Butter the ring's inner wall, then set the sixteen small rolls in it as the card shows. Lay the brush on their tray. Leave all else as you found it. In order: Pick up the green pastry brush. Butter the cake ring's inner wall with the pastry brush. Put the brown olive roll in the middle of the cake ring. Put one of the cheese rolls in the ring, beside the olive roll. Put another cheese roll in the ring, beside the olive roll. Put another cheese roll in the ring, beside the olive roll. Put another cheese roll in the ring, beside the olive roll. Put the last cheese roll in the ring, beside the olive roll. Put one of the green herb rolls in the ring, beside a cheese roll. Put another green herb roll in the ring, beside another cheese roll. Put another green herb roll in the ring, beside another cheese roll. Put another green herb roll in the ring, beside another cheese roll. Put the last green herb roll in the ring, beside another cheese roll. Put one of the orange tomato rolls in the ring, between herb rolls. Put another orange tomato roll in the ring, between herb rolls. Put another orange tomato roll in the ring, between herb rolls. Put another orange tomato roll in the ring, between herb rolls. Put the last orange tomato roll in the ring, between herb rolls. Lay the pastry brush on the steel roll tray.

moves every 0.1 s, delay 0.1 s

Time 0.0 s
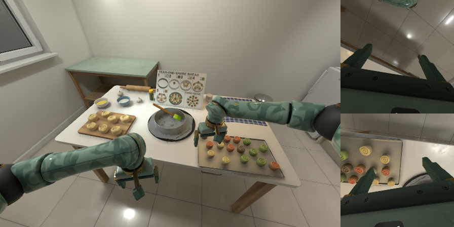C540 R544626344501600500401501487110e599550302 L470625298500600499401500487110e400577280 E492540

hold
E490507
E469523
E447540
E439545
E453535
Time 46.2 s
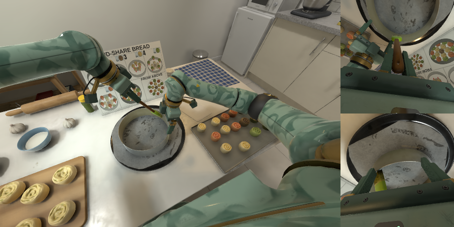C551 R493621334480598496521500402104e573576318 L468585335537591517438511577020e400528272 E477551

L514500489507532503500
L512500486508531502500
L509500484508529500500
L505500484507527498500
L502500484506527498500
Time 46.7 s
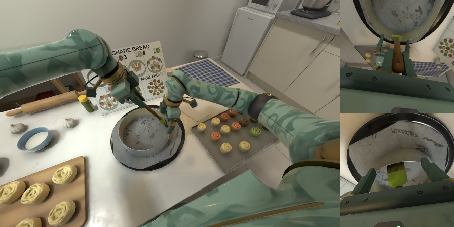C551 R493621334480598496521500402104e573576318 L473584328540591508490496599020e400534272 E477551

L500500484505528498500
L497500485504528498500
L495500488502527499500
L495500491501527500500
L495499494500527500500
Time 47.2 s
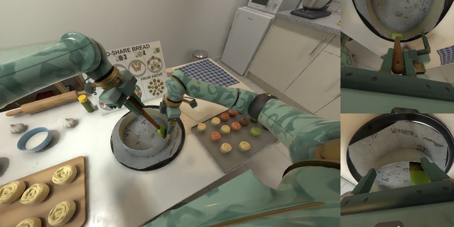C551 R494621334480598496521500402104e573576318 L472584320543590494540487591020e399539272 E477551

L494499494499527501500
L493499495500527501500
L493498495500528501500
L492498495500528501500
L491498496501527501500
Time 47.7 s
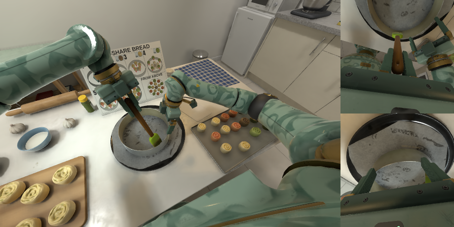C551 R493621334480598496521500402104e573576318 L468583318533591475580487558020e405539276 E477551

L490499497501527501500
L489499498500527502500
L489498499501527502500
L489498500501527501500
L488498502501527501500
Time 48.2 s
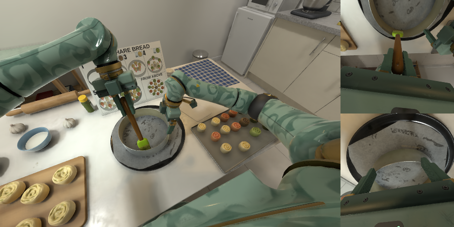C551 R493621334480598496521500402104e573576318 L462582317516592465599487511020e411537278 E477551

L488499504501527501500
L488499505501527501500e511492505
L488499507501527501500e510488504
L488498508500527501500e512487504
L489498510500527501500e513488504
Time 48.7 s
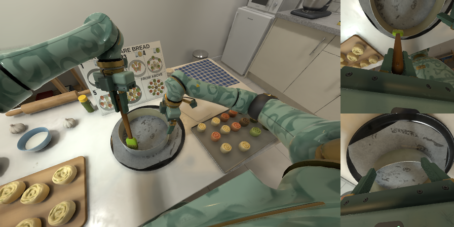C551 R493621334480598496521500402104e573576318 L456582319498593464591487461020e416533280 E477551

L492499510501525501500e511489503
L494499508501521502500e509493503
L497499506501514502500e507495502
Le504496501
hold
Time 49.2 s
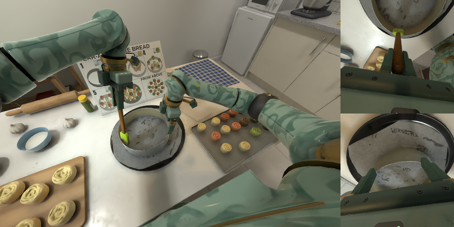C551 R493621334480598496521500402104e573576318 L453581324484594469571489430020e420530281 E477551

hold
hold
hold
hold
L499500499
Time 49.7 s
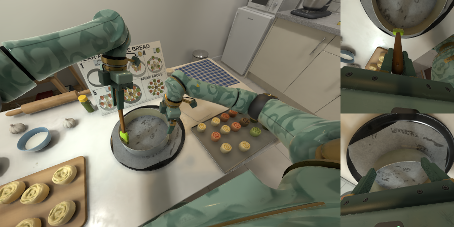C551 R493621334480598496521500402104e573576318 L453581324484594469571489430020e420530281 E477551

hold
L499501499499501501500
hold
hold
R502506499 L505493495504496501500
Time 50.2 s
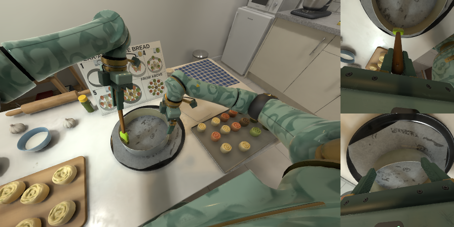C551 R493621334480598496521500402104e573576318 L453581323484594469570489430020e420530281 E477551

R502505499 L509487489509492501500
R501504499 L510484486511489500500
R501503499 L509484488510487499500
R501502499 L507484492508485499500
R502502499500500499506 L505486494506484499500
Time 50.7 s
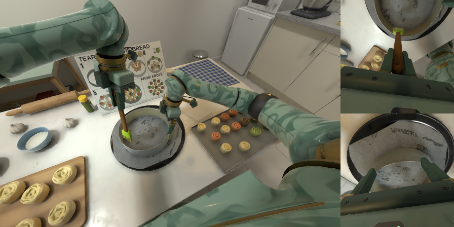C551 R494621334481598496521500402104e574576318 L457575318487598482582500443020e411523277 E477551

R501497500 L503486495505483499500
R500494500 L501487496505483499500
R500487499 L501488497504484498500
R500479499 L500488498503484498500
R500471500 L500488497503484498500
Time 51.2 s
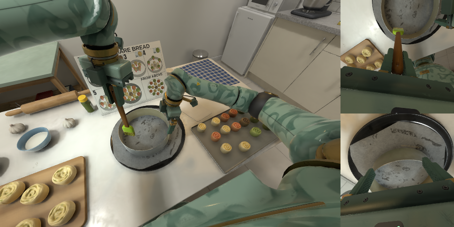C551 R494618334481598496521500402110e573574318 L458568316493599488595502468020e407518274 E477551

R500469499 L501488497503484498500
R500480499 L501490498503486498500
L500492498502490499500
L500496499501495499500
L500499499500498499500
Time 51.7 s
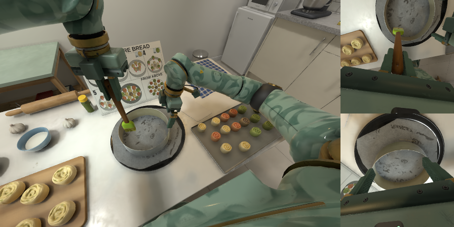C551 R494607334481598496521500402110e573569321 L458563315499600492600500495020e404512271 E477551

R500499499
hold
hold
hold
R506495501500499500500 L486500495501496501490
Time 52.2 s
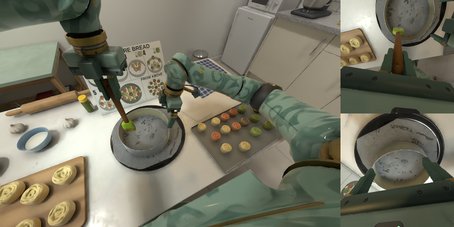C551 R494607334481598496521500402110e573569321 L458563315500600492600499496020e404513270 E477551

R515492501501497500492 L469500490502492503500
R529496502502494499500 L456499486502489503500
R542503502502491498494 L450500484502488503500
R550507504502489497500 L447500483503487504500
R553509504503488497493 L446500482503487504500
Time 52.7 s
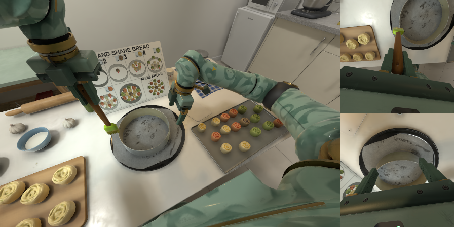C551 R508606335483598496531502405096e588564317 L438563309497600496599503514019e387512257 E477551

R554508504503488497500 L445500482503487504500
R554508504502488497494 L445500482503486503500
R553508504502488497500 L445500483503486503500
R553509504502488497493 L445501483503486503500
R554508504502489497500 L445500482503486503500
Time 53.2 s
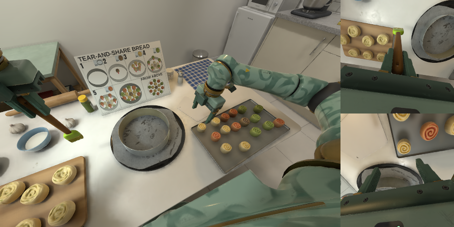C551 R538611337488599498553504415076e610554304 L408563300492600501592507538019e373515236 E477551

R554508504502489497494 L445500482504486503500e485505461
R554508505502488497500 L445500482504487503500e488507464
R554508505501488497493 L445500482504487503500
R553508504501488496500 L444501483504486503500
R553507504502488496494 L444500483505486503500
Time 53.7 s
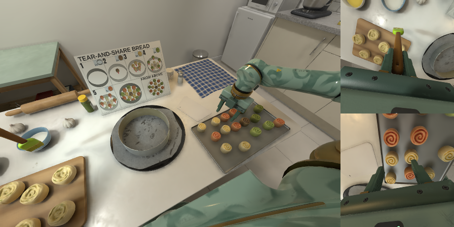C551 R567615339494600499570503429063e622540291 L379564291487599506579507561019e366520217 E477551

R552508505502489497500 L445500482505487503500
R550508504501490497496 L445500482505487502500
R542506504501491498500 L445500483505486502500
R531504503501493498500 L445500483505486502500
R517502501 L447500483505487502500
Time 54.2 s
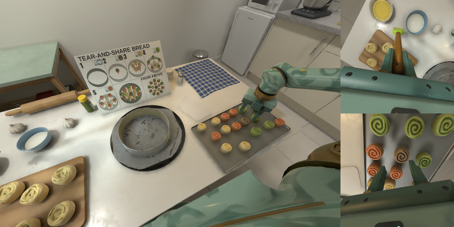C551 R593619341499600500583501444053e625531284 L349564282482598511561503579019e364526205 E477551

R505501499500499499500 L450500484505488502500e499503489
L460500487504490502500e500500493
L472499490503493502500
R500500500 L485499495
hold
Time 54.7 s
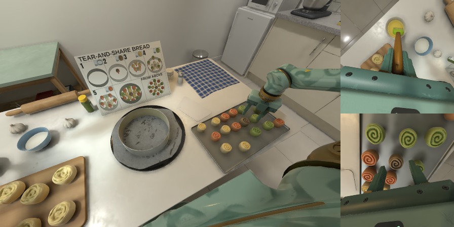C551 R595620341500600500584500446053e625531285 L328565276477596514546498589019e364528201 E477551

hold
hold
hold
hold
R494512497
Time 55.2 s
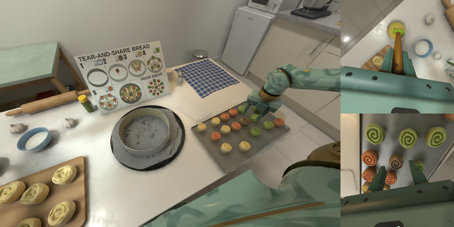C551 R595620342500600500584500446053e625531285 L327565276477596514546498589019e364528201 E477551

R490525494500500500497
R492530496
R497528499500500501497
R500517499 L500499499
hold
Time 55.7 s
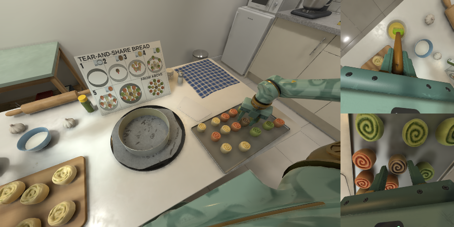C551 R592632340499600500584500446047e623538288 L327565276477596514546498589019e364528201 E477551

hold
R500499500500500499497
R500500500500500500496
R500500500
R501500500500500500497
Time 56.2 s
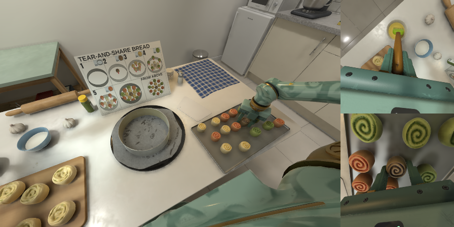C551 R592633340500600500584500446043e623538288 L327565276477596514546498589019e364528201 E477551

hold
hold
R500496500500500500497
R500480500
R499463499
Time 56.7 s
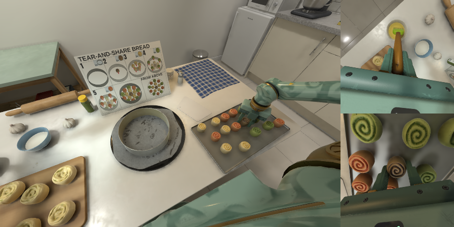C551 R592631340500600500584500446038e623536287 L327565276477596514546498589019e364528201 E477551

R494454498500498500500
R485455498500495500500
R470468496500491500497
R457483495500487500496
R449494495500484500500
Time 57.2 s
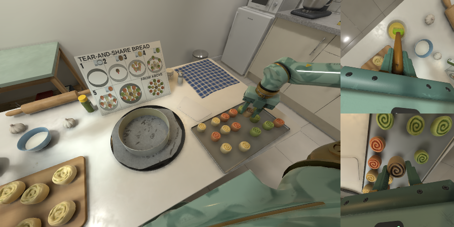C551 R583611339500600501589500455036e624533286 L327565276477596514546498589019e364528201 E477551

R447499494500484500500
R446501494500484500500
R446501494500484500500e477536529
R446501494500484500500
R446500494500484500500
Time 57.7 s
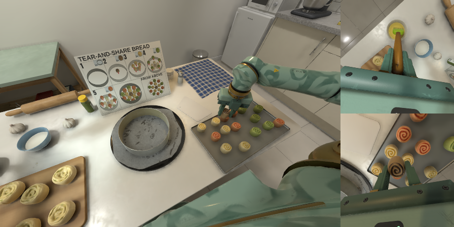C551 R553611336500600500599500483035e613551301 L327564276477596514546498589019e364528201 E477551

R447500494500484501500
R447501494500484501500
R447501494500484500500
R447501494500484500500
R446500494500484501500
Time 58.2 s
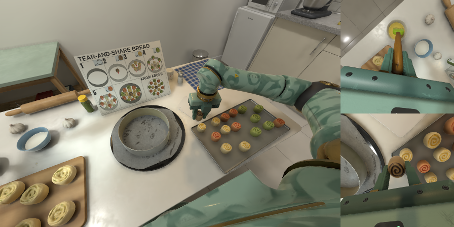C551 R524611334500600500599500514035e591562317 L327564276477596514546498589019e364528201 E477551

R446500494500484501500e452500522
R447501493500484500500e451496519
R447501494500484501500e450494516
R447500494500484501500e450493513
R447500494501484501500
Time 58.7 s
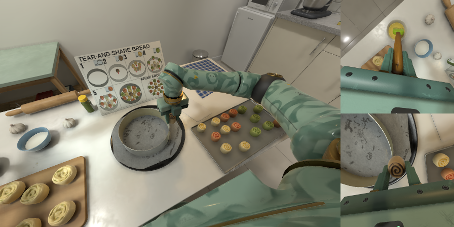C551 R495613331500600499590500543035e563561327 L327565276477596514546498589019e364528201 E477551

R448500494501484501500
R451500494500485501500
R460501495500488501500
R471500497500492501500
R486500498500496501500
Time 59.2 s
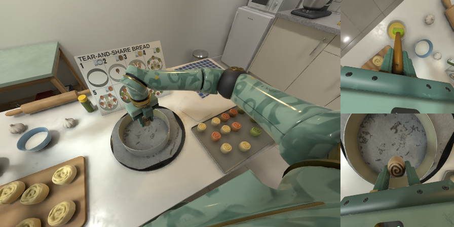C551 R471613329501600500577499564035e543559328 L327565276477596514546498589019e364528201 E477551

R496499499
hold
hold
R505504501
R508507502
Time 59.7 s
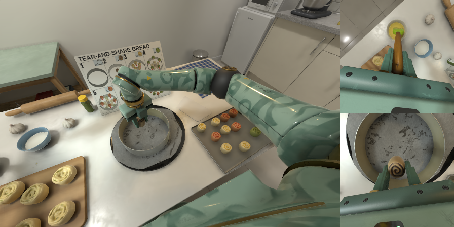C551 R467613329500600500574500567035e540559327 L327565276477596514546498589019e364528201 E477551

R506510501500499500500
R502513500
R501519500
R500524500e500508497
R500525499e499508497
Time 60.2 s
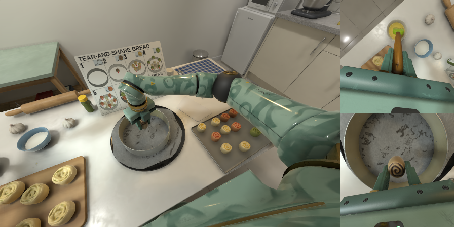C551 R469621329500600500574500568035e541563326 L327565276477596514546498589019e364528201 E477551

R500523499
R500519500
R500515500
R500510500
R501507499500501500510
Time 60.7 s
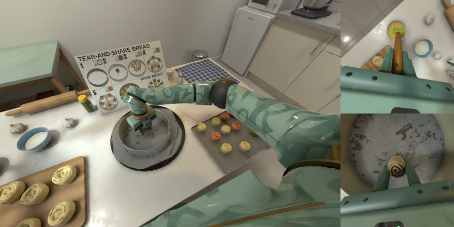C551 R469632329500600500573500568035e540567324 L327564276477596514546498589019e364528201 E477551

hold
R500501500
hold
R500496500
R501481500
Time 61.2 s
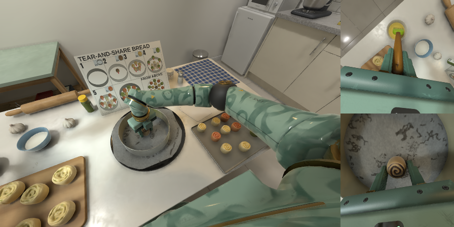C551 R469634329500600500574500567045e540568324 L327564276477596514546498589019e364528201 E477551

R502465500500499501500
R508459500500498500500
R515461501500496500500
R528473503500493500500
R540487506500490499503
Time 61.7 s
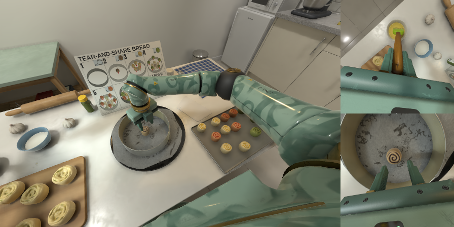C551 R474616330499600501571500571045e549557329 L327565276477596514546498589019e364528201 E477551

R548498507499487499500
R551502507499486499500
R552504507500487500500
R552504507500487500500
R553504507500486499500
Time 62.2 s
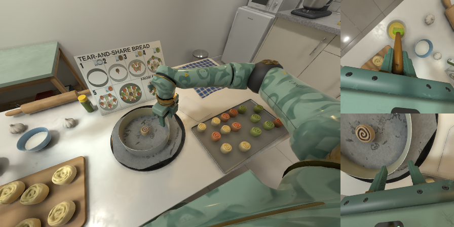C551 R500615333499600501553500585048e575553327 L327565276477596514546498589019e364528201 E477551

R552504507500486499500
R551504507500487500503
R551504507500487500500
R551504507500487499500
R551504507500487499500
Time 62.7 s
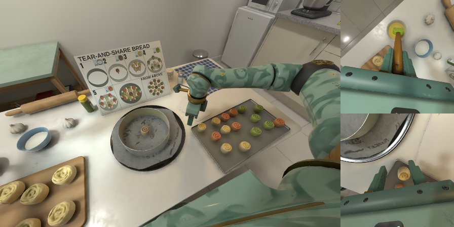C551 R528617337499600501529500596051e598548316 L327564276477596514546498589019e364528201 E477551

R551504507500487499500
R549504507500487500500
R540503506500489500503
R530502504500492500500
R517501502
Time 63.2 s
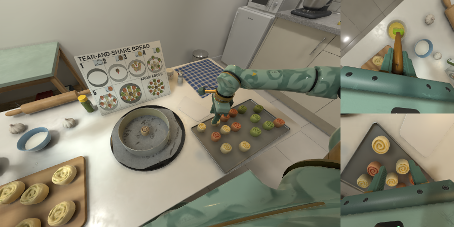C551 R552619340499600500506500600054e613544303 L327564276477596514546498589019e364528201 E477551

hold
R500499500500500499500
hold
R500500500
hold
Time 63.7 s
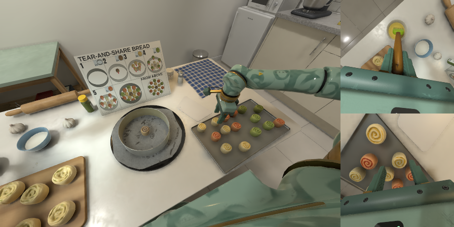C551 R555620340500600500504500600054e613544303 L327564276477596514546498589019e364528201 E477551

hold
hold
R503513501
R506527503500500500497
R505531502
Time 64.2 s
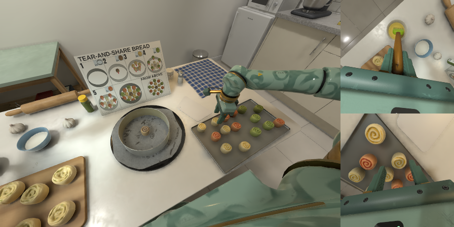C551 R556624341500600500504500600054e613545303 L327564276477596514546498589019e364528201 E477551

R502525500500500500497
R500514499
R500504499501500501497
hold
R500499500500500500497
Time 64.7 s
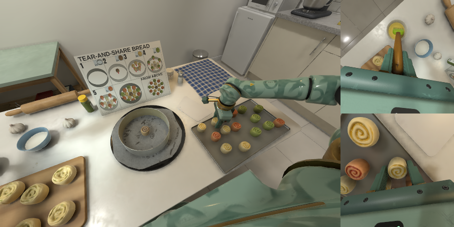C551 R557633341499600500504500600045e612548304 L327564276477596514546498589019e364528201 E477551

hold
R500499500500500500497
hold
R500496500
R500481500
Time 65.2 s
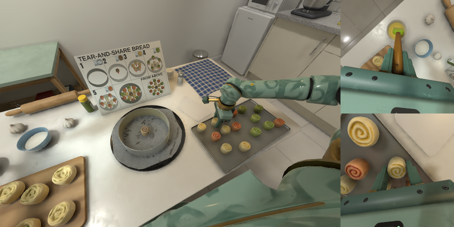C551 R557632341500600500504500600040e611548304 L327564276477596514546498589019e364528201 E477551

R499465500
R495456498500499500497
R487456496500498500496
R473467495500496499509
R459481494499495499497
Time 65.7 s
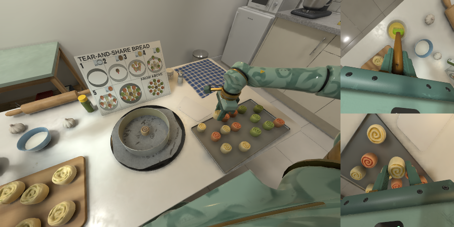C551 R553613341499600501502499600037e612543305 L327564276477596514546498589019e364528201 E477551

R451493492499494500500
R448499491500493500500
R448500491500492500496e461505529
R448501491500493500509
R448501492500493501497
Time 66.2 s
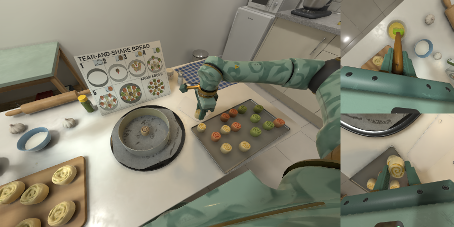C551 R526611337500600500490500599035e592547320 L327564276477596514546498589019e364528201 E477551

R448501492500493501509
R449500492500493501500
R449501491501493501500
R448501491501493501500
R448501492500492500500
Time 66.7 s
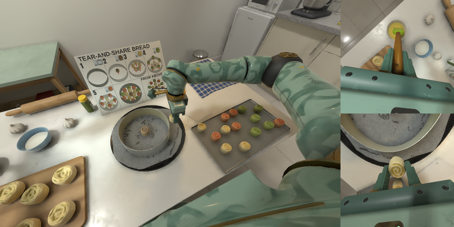C551 R497612333500600500477500597035e566549329 L327565276477596514546498589019e364528201 E477551

R448501492500492500500
R449501492500493501500
R450500492500493501500
R452500492501493501500
R459500493501494501500
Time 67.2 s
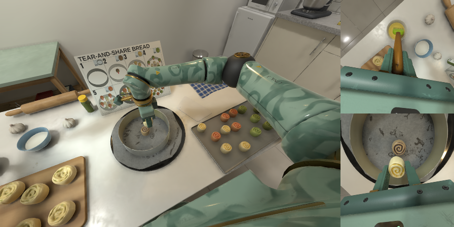C551 R469613329501600499463501593035e538550329 L327565276477596514546498589019e364528201 E477551

R470500495500496501500
R484500498
hold
hold
hold
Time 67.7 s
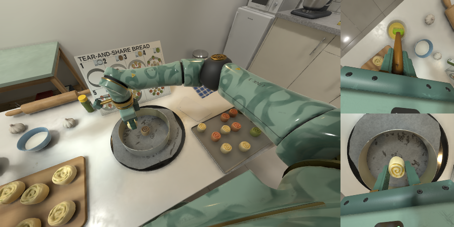C551 R458613327500600500459500591035e530550327 L327565276477596514546498589019e364528201 E477551

R501509502
R501519504
R499525503
R497525500e497519494
R500525499501500501500
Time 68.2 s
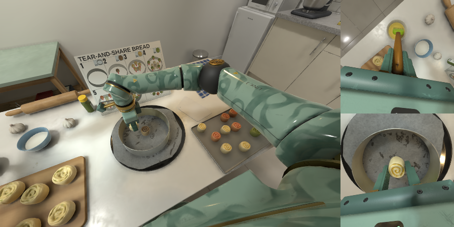C551 R458621328500600500459500591035e529556325 L327565276477596514546498589019e364528201 E477551

R503523500
R503519501
R502515500
R500511499
R500507500500500500510
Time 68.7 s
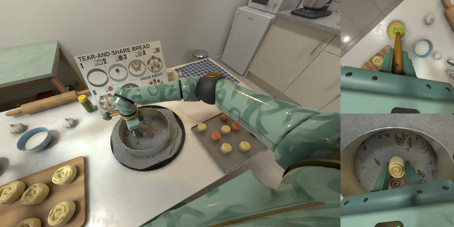C551 R459632329500600500459500591035e529562323 L327565276477596514546498589019e364528201 E477551

hold
hold
hold
R500496499
R501480499
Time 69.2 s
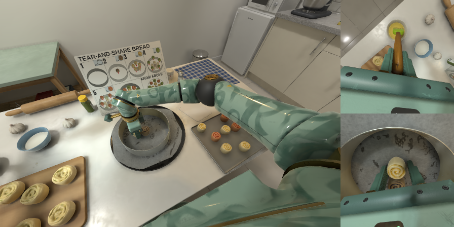C551 R458634329500600500459500591045e529562323 L327565276477596514546498589019e364528201 E477551

R503463500500499500500
R510456500500498500500
R521459500500497500500
R536474501500495500500
R548490501500493499503
